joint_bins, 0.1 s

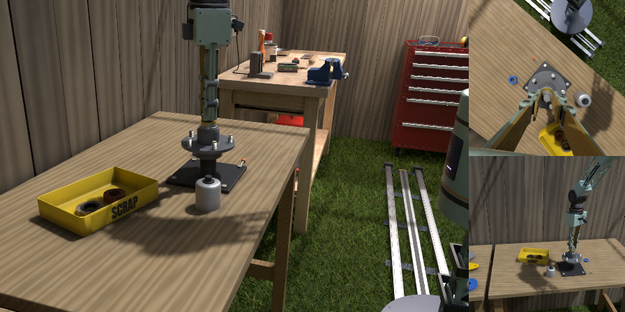R joints -19 41 101 0 38 -11, 769 258 187, 0 0 -100, -52 86 0, 29. Torso joints 229. Base. Camera 423 1234 460, 25 -90 -36, -96 -28 3

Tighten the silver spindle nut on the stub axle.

128 128 128 128 128 159 2 128 128 128 128
